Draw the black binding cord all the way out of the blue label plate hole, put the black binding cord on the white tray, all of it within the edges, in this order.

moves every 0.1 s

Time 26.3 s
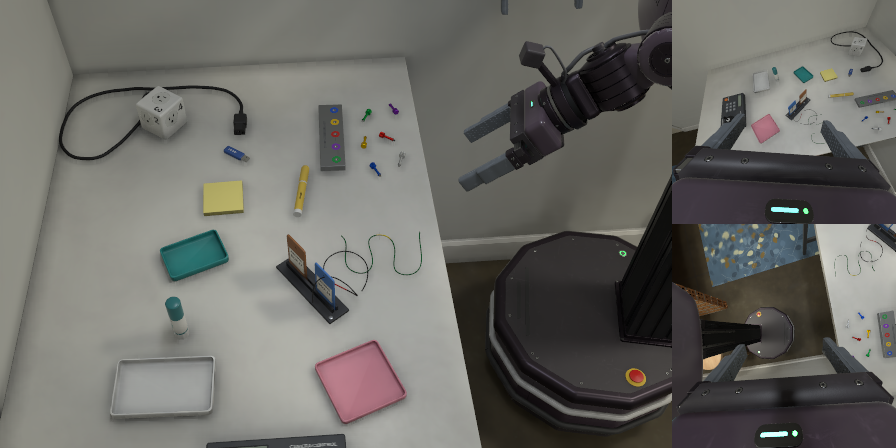C551 R583707525510594466401513505110e634600589 L541699432424565500518522596110e647684394

R501499501 L501499501
B503503500
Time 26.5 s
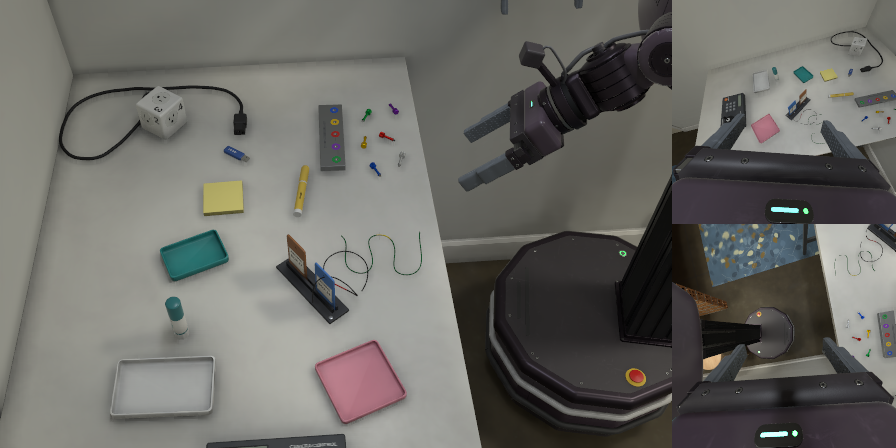C551 R583706525510594466401513505110e634600589 L540699432424565500518522596110e647684394

B511511500
B522522500
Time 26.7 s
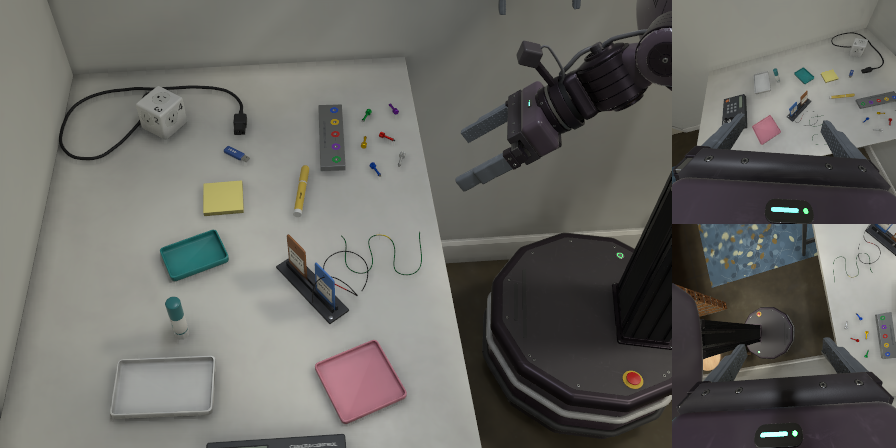C551 R581706524510593466401512505110e632600587 L538698430424565499518522596110e645684392

B532531500
B538537500
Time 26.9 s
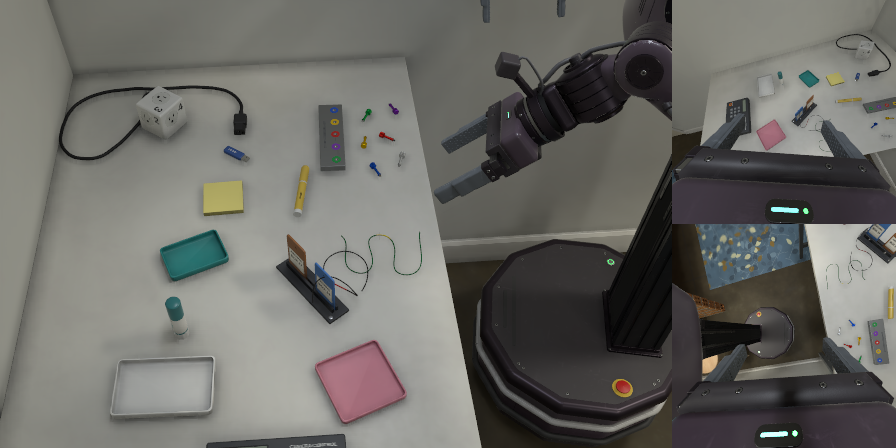C551 R572706517510593466401512505110e624600582 L529699423424565499518522596110e637684386

B540540500
B539539500
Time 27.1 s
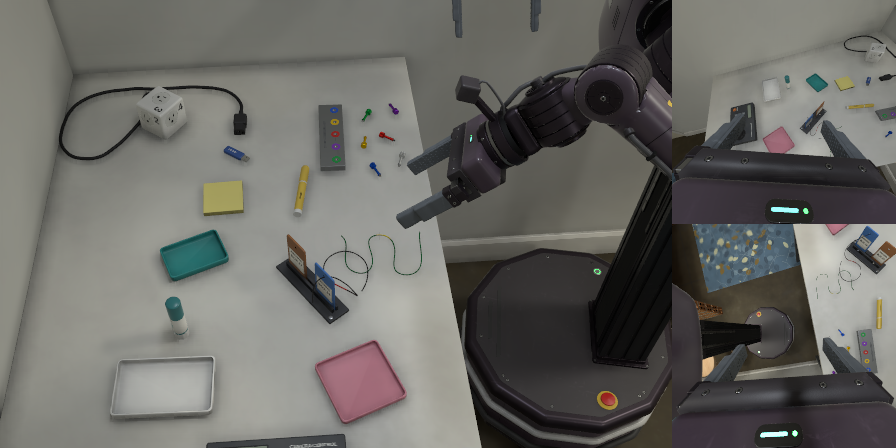C551 R559707508511594466401513505110e614600574 L517700415424565500518521596110e627684379

B534534500
B527526500
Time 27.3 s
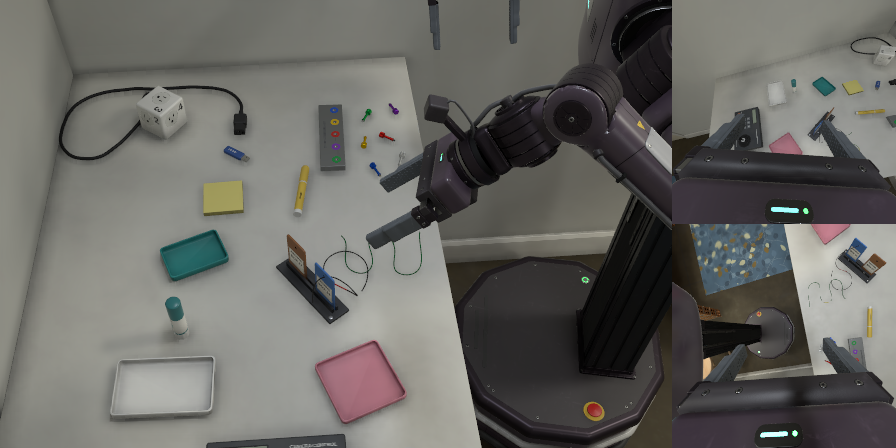C551 R551707502511594467401513505110e605600568 L509700408424565500518521596110e618684372

B518517500
R505499504
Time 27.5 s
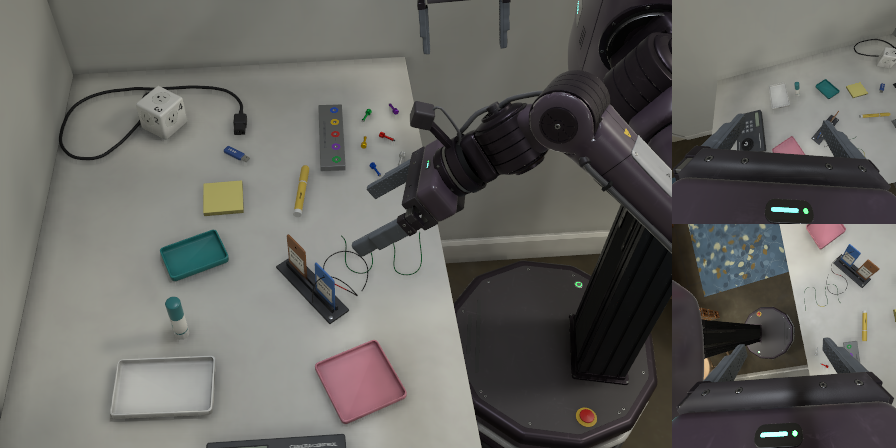C551 R548707500511594466401513505110e601600564 L505700406424565500518521596110e613684368

hold
hold
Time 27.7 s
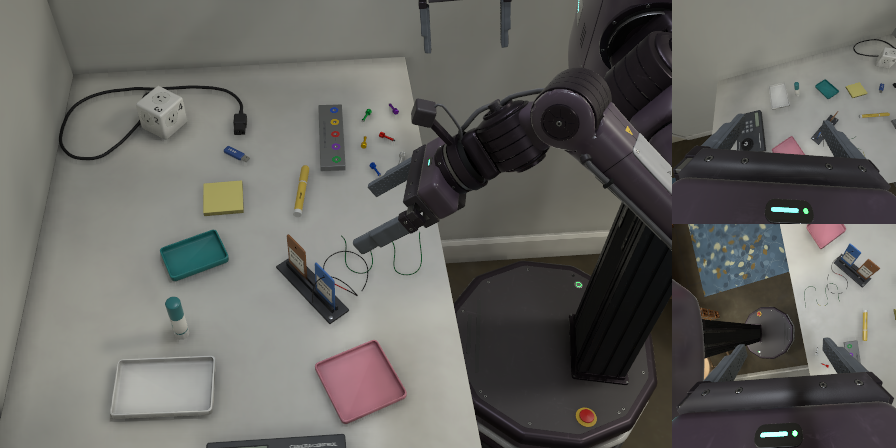C551 R549706501510594466401513505110e601600564 L507699407424565500518522596110e613684368

hold
hold
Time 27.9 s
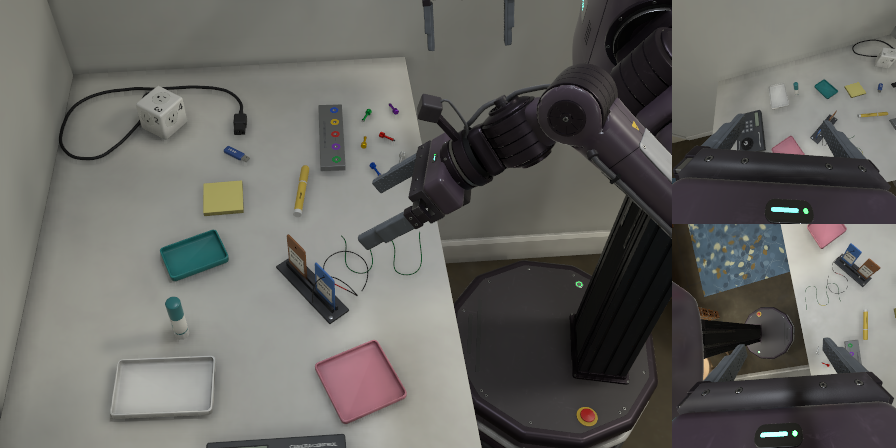C551 R550706501510594466401512505110e600600564 L507699407424565500518522596110e613684369

hold
hold
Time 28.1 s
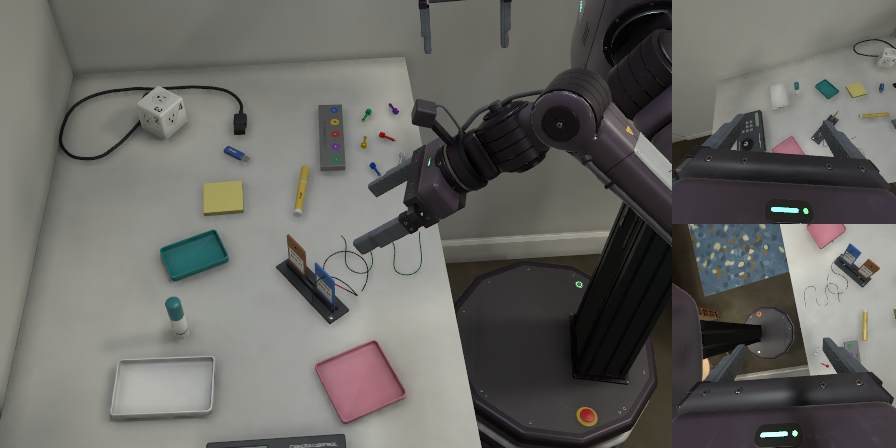C551 R549707500511594466401513505110e600600564 L506700406424565500518521596110e613684368

hold
hold
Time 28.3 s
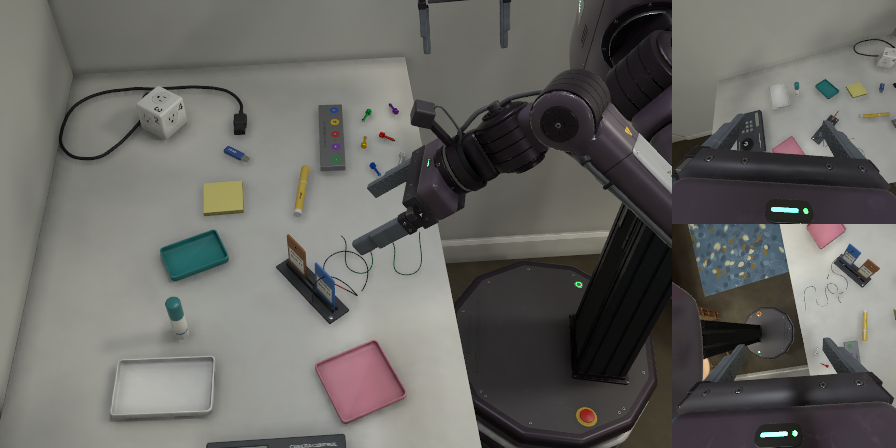C551 R549707500510594466401513505110e600600564 L506699406424565500518522596110e613684368

hold
L499505500501498500496
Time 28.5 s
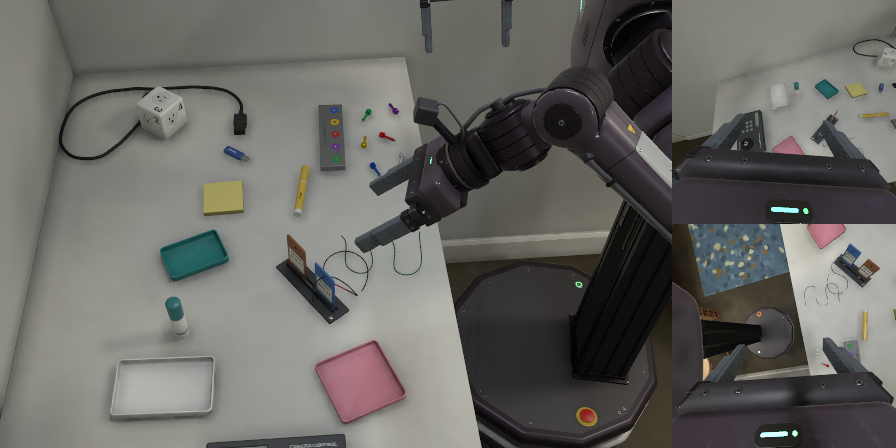C551 R549706501510594466401513505110e600600564 L506699407424565499518522596110e613684368

L495514500502495499486e499490499
L495524503503491498500
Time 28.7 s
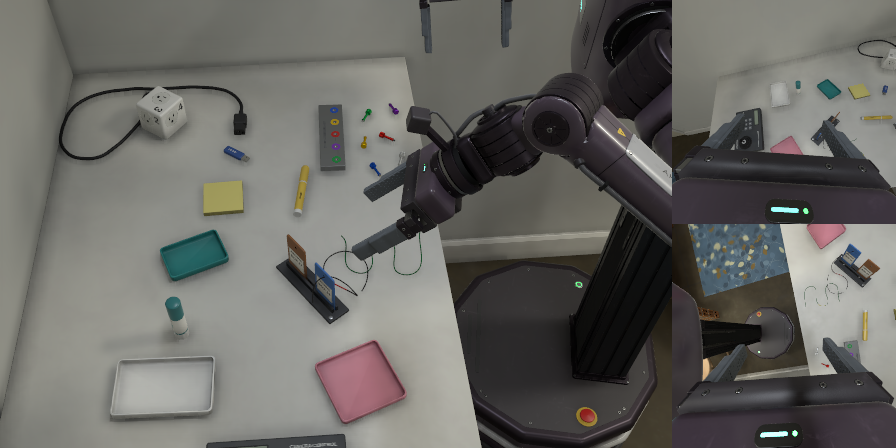C551 R549706500510594466401513505110e600600564 L505704407425566497513519597106e613682368

L496531508504488497475
L500533515505486497500
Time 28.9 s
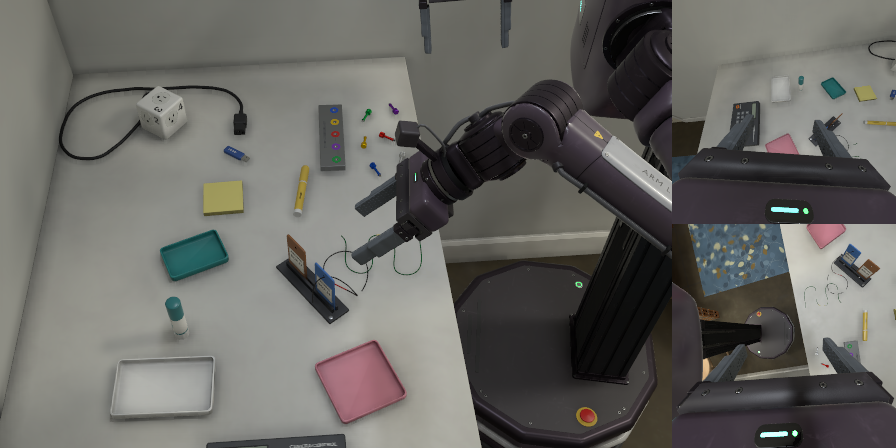C551 R549707500510594466401513505110e600600564 L504711408427568492503516599085e610679367

L504534521505485497490
L507534526505485497500
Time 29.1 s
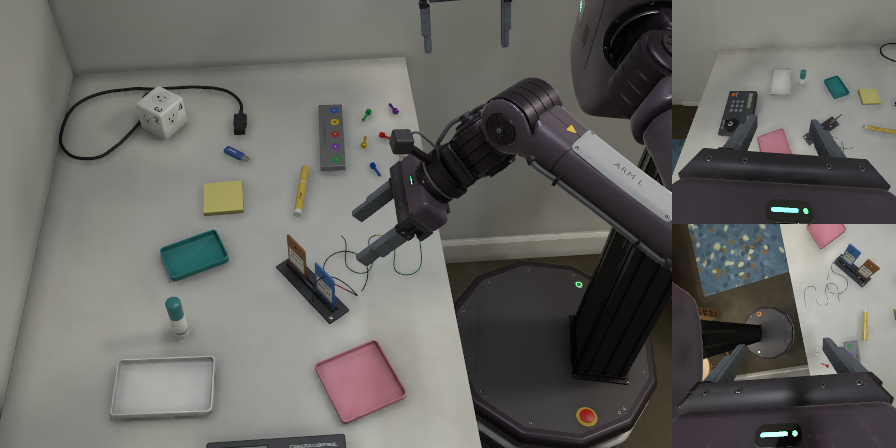C551 R549706500510594466401513505110e600600564 L505719414430570486492512599075e603676367

L509533527504486497491
L508527523503489498500
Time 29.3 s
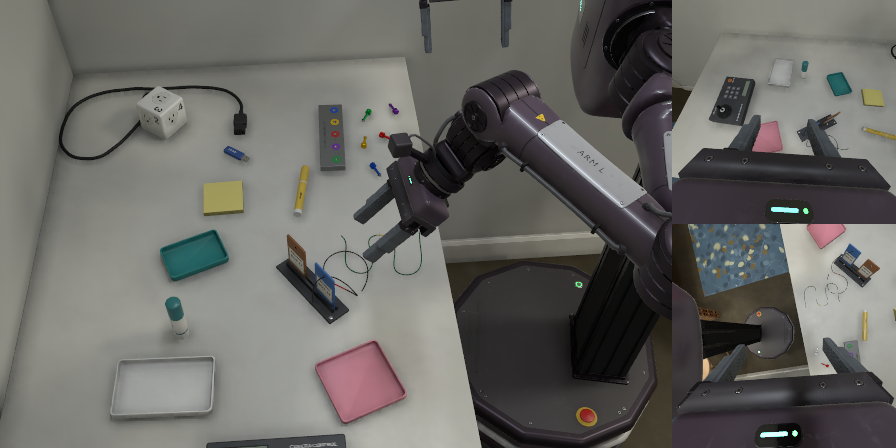C551 R549707500510594466401513505110e600600564 L506726419433572482483509598066e590673367

L506519518503493498500
L507516516503494498500e465492511
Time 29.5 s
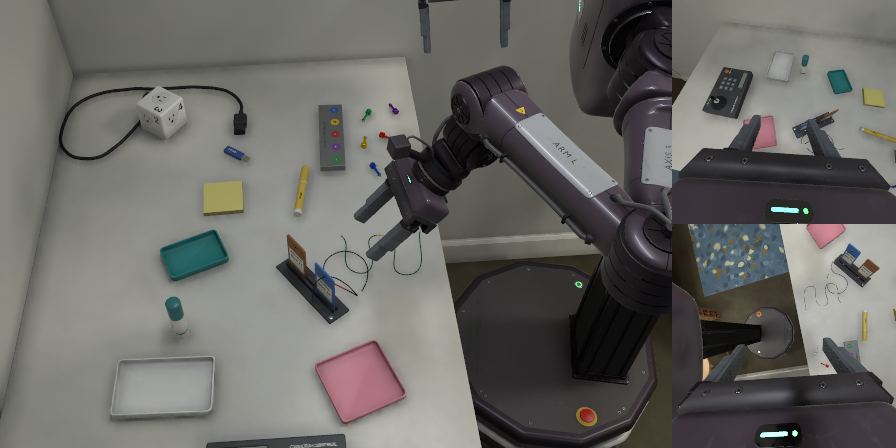C551 R549707500510594466401513505110e600600564 L507731423435574480478507597066e582672369

L507517515502494498491e462484514
L506523518502492498500e454476522
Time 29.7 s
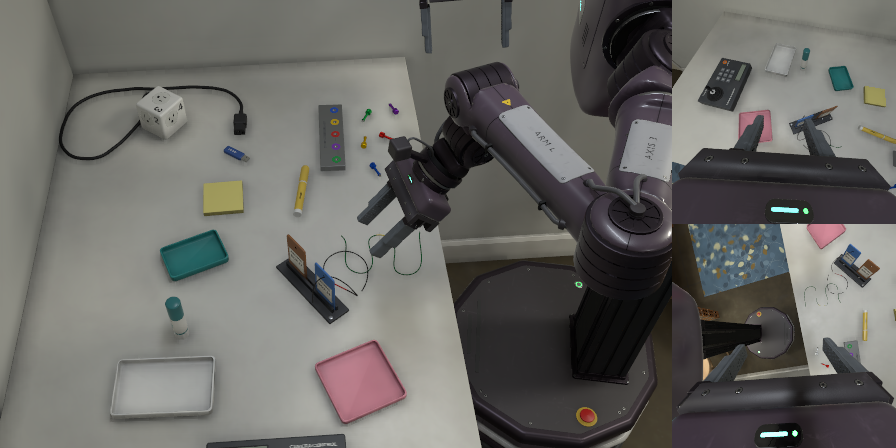C551 R549706500510594466401513505110e600600564 L508735426437575478473506596057e573668372

L507532522503490497491e444477532
L507538524504491496500e446489537
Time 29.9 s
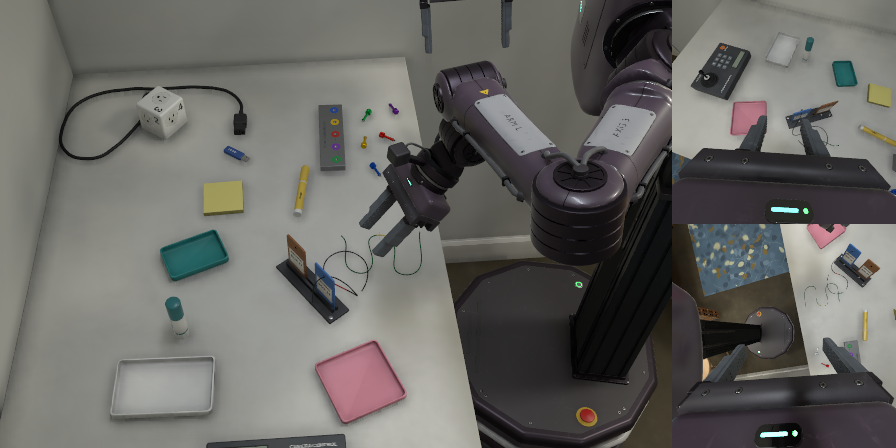C551 R549707500510594466401513505110e600600564 L510743431441577476466504594048e561663379

L506541523504492496494e456500535
L505539517504494497500
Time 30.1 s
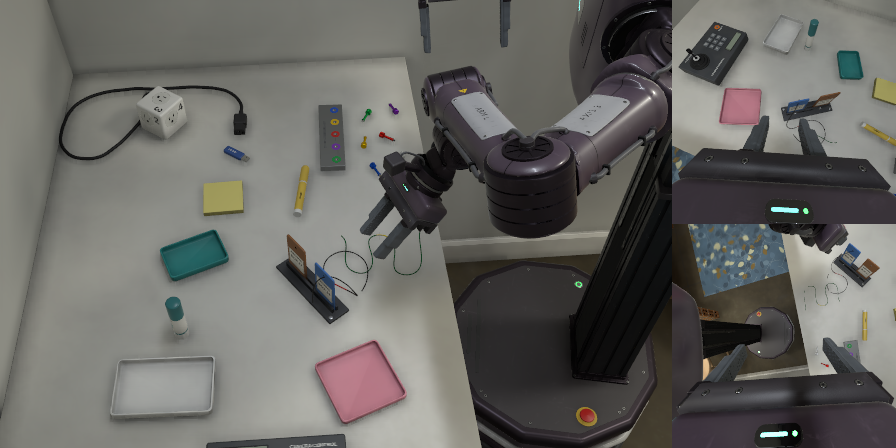C551 R549707501510594466401513505110e600600564 L510752436444579475461502592042e550663387

L503535512504496498500
L502525507503497498500
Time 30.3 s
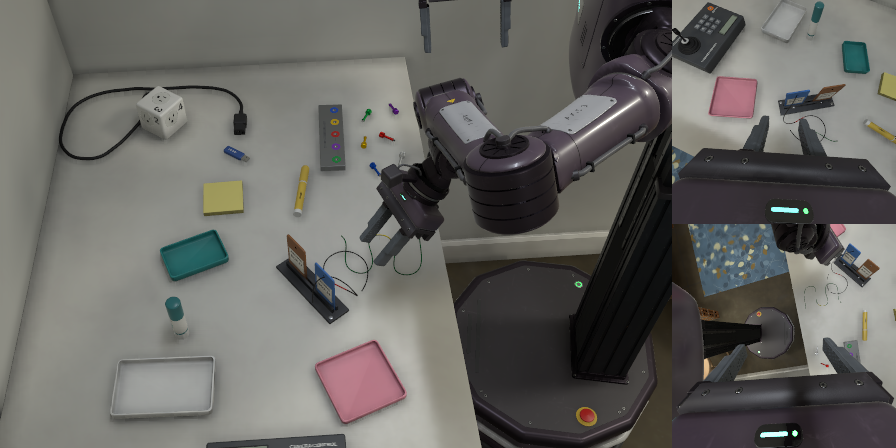C551 R549706500510594466401513505110e600600564 L510760438446580475458500591042e546666391

L501515504
L500507503
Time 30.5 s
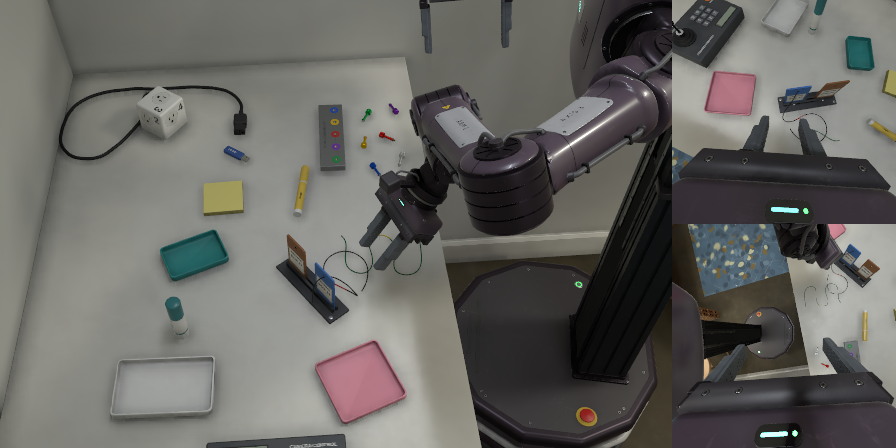C551 R549706500510594466401513505110e600600564 L510763438447581475458500591042e545668392

L501502502500500500497
L501499502500500500497
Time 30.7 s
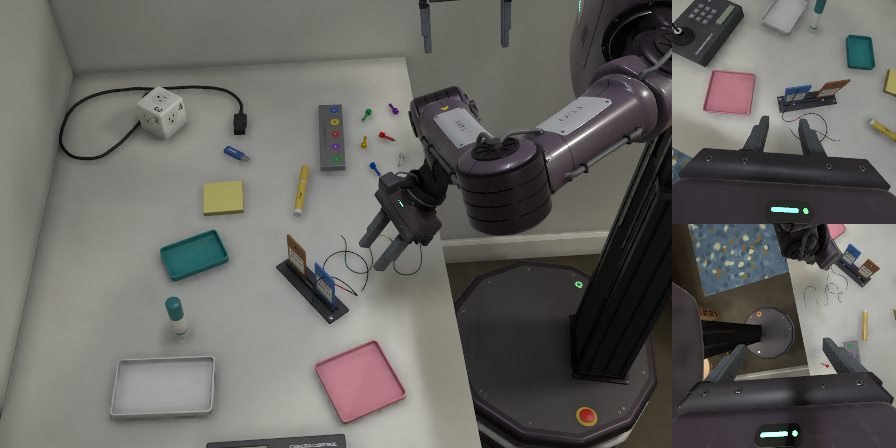C551 R549707500510594466401513505110e600600564 L510763438447581475458500591042e545668392

hold
hold
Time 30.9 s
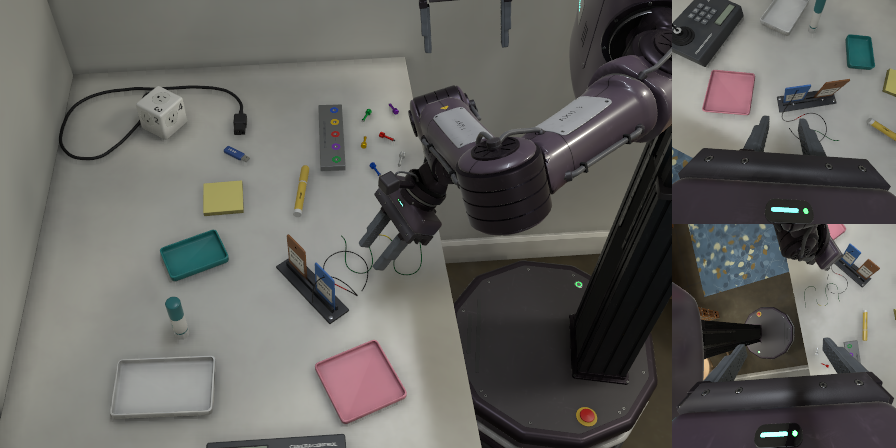C551 R549706500510594466401513505110e600600564 L510763438447581475458500591039e545668392

hold
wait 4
L502498501
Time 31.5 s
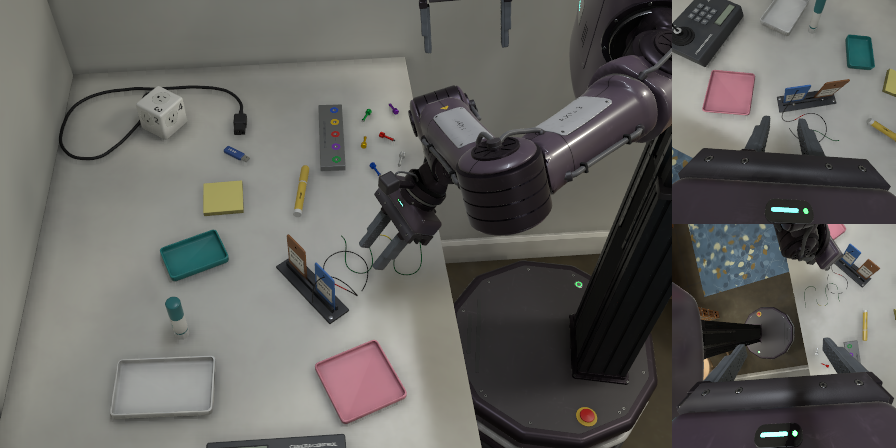C551 R549707500510594466401513505110e600600564 L510763438447581475458500591039e545668392

hold
hold
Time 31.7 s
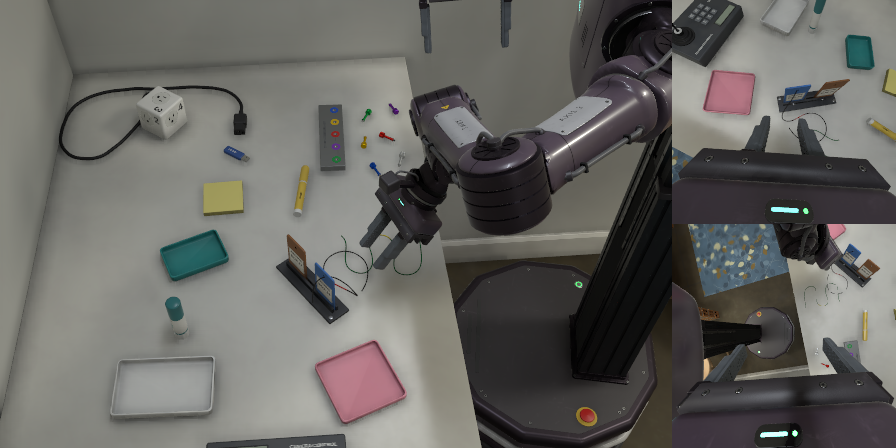C551 R549707500510594466401513505110e600600564 L510763438447581475458500591039e545668392

L499504500
L495511499500500500494
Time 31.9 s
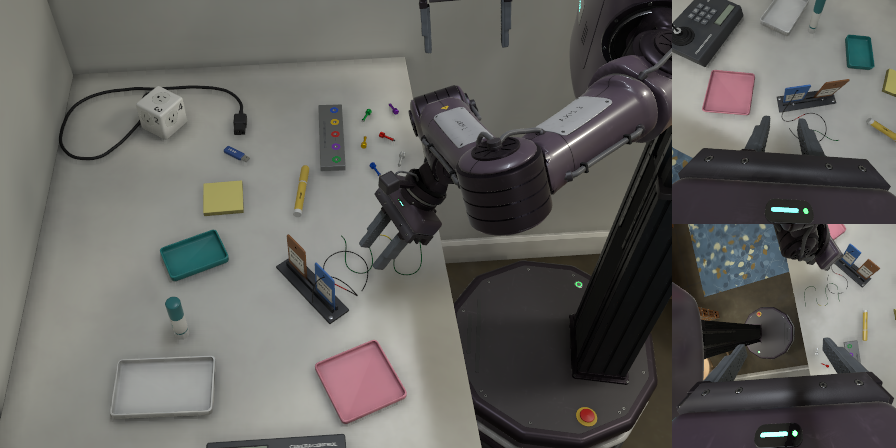C551 R549706500510594466401513505110e600600564 L510763438447581475458500591039e545668392

L491519498
L489523497500500500490
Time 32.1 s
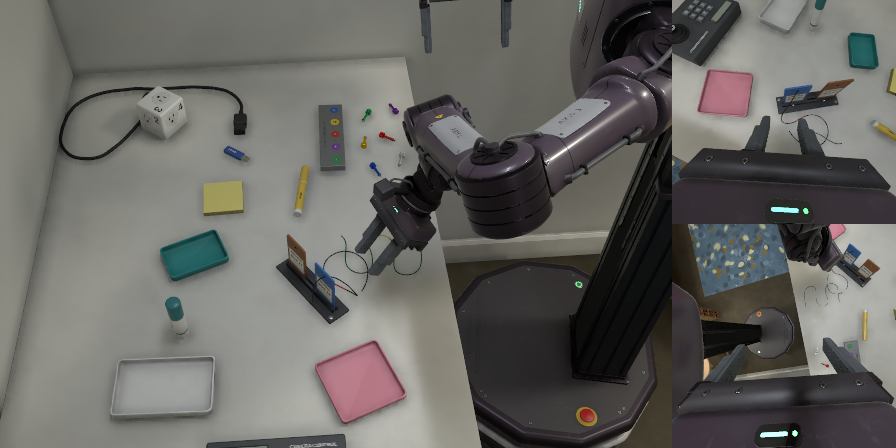C551 R549706500510594466401513505110e600600564 L508768438447581475458500591039e545670392

L489523497e503516496
L489522497501500500488e506517493
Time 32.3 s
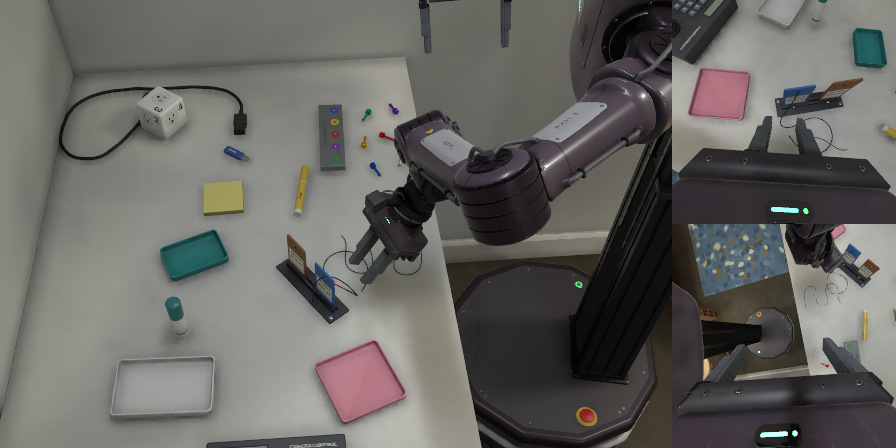C551 R549706500510594466401513505110e600600564 L505773437447581475458500591029e545674392

L490519496e505512496
L491515496
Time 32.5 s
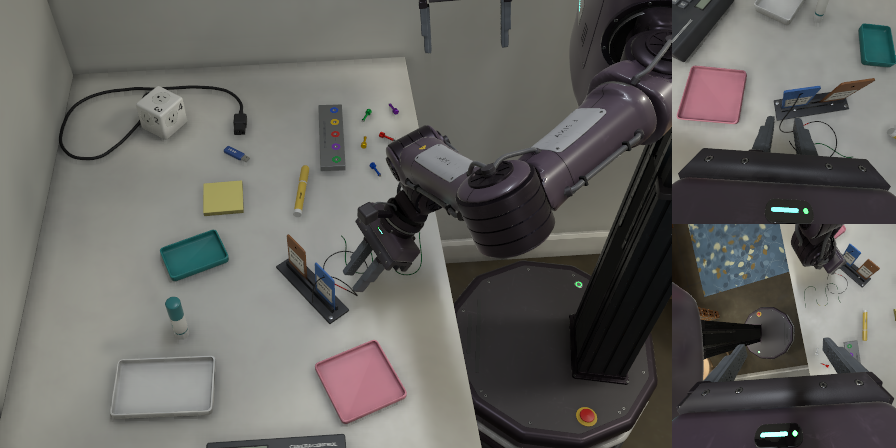C551 R549706500510594466401513505110e600600564 L502778436448582475457500590027e546676391

L494510498
L497506499e502505499
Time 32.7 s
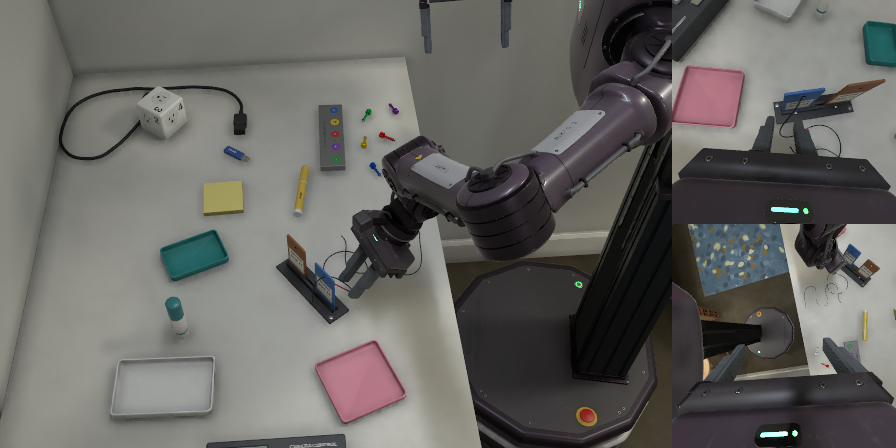C551 R549707500510594466401513505110e600600564 L500781435448581475457500590027e546677391

L499502500e503505499
hold
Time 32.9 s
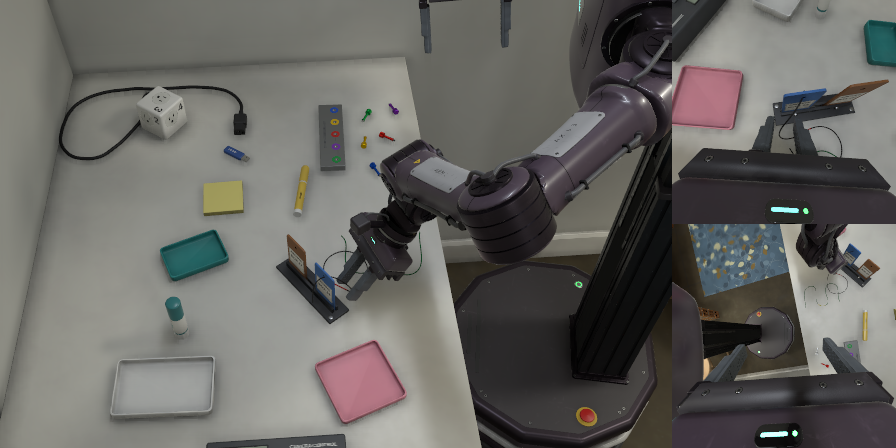C551 R549707500510594466401513505110e600600564 L500782435448582475457500590027e547678390

hold
L501499501500500500473
hold
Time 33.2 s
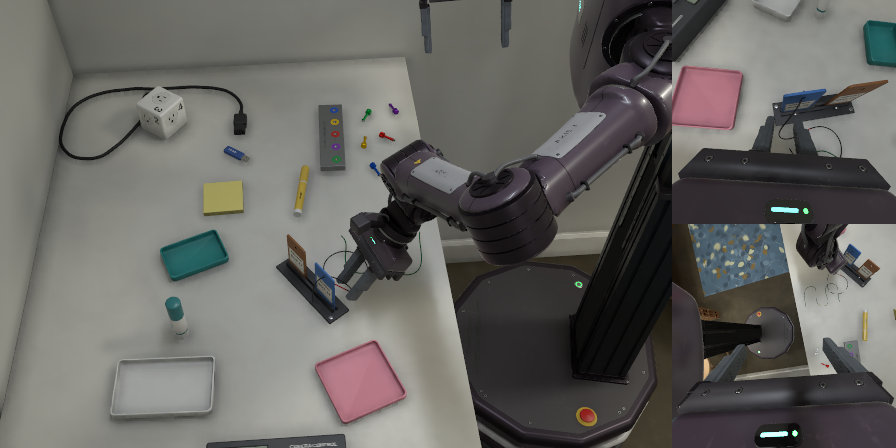C551 R549706500510594466401513505110e600600564 L500782435448582475457500590027e547678390

hold
hold
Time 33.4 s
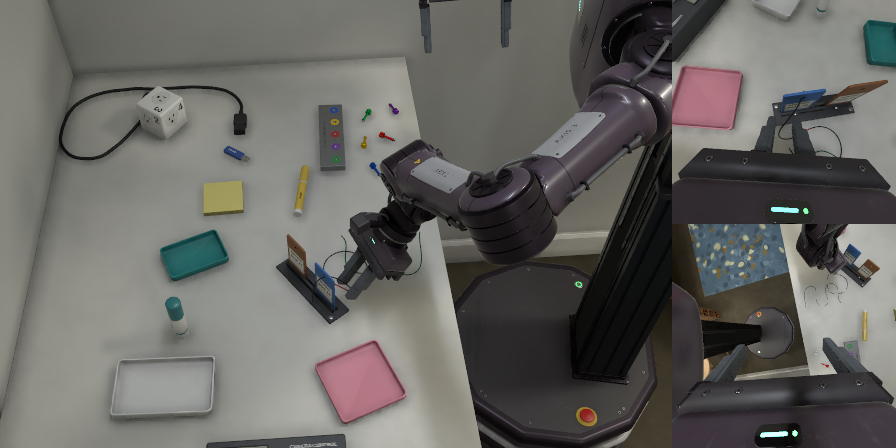C551 R549706500510594466401513505110e600600564 L500782435448582475457500590023e547678390

hold
hold
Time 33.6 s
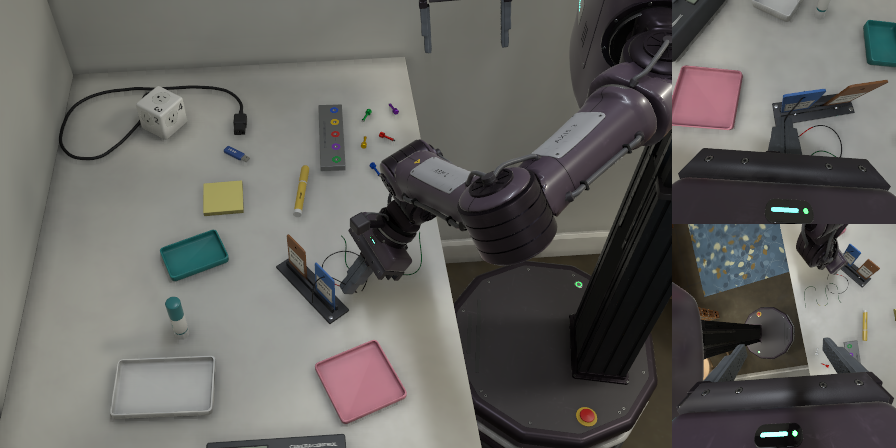C551 R549706500510594466401513505110e600600564 L500782435448582476457500590000e547678390

hold
hold
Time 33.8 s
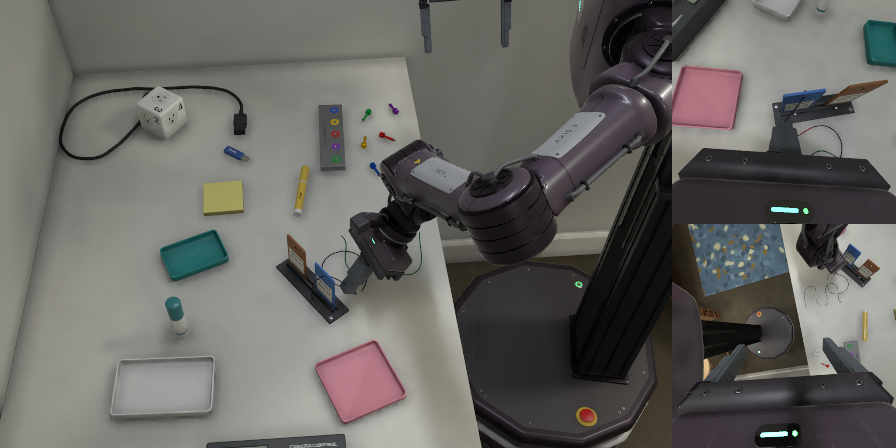C551 R549706500510594466401513505110e600600564 L500782435448582476457500590000e547678390

hold
hold
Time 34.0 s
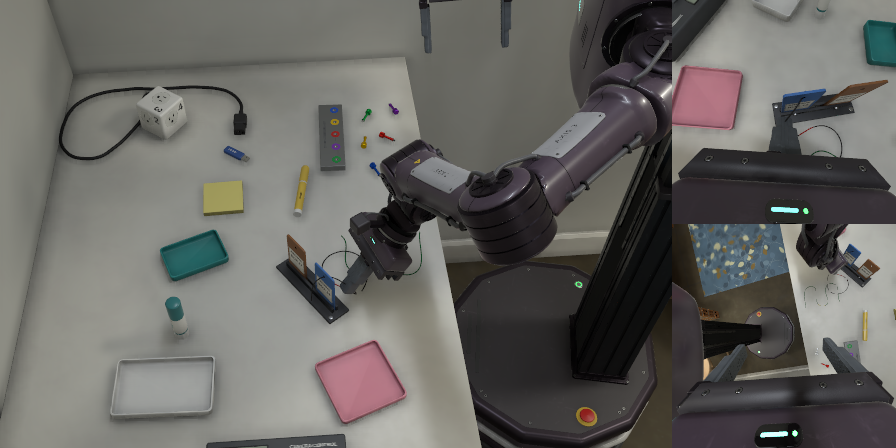C551 R549707500510594466401513505110e600600564 L500782435448582475457500590000e547678390

hold
hold
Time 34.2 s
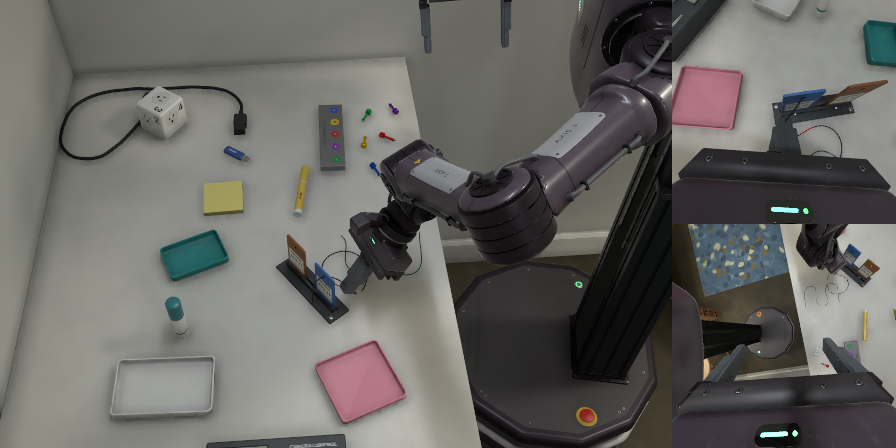C551 R549707500510594466401513505110e600600564 L500782435448582475457500590000e547678390

hold
hold
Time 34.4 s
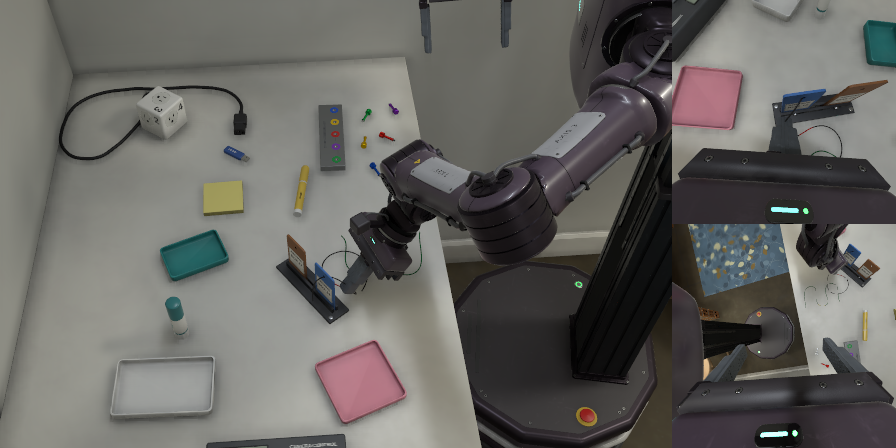C551 R549707500510594466401513505110e600600564 L500782435448582475457500590000e547678390

hold
hold
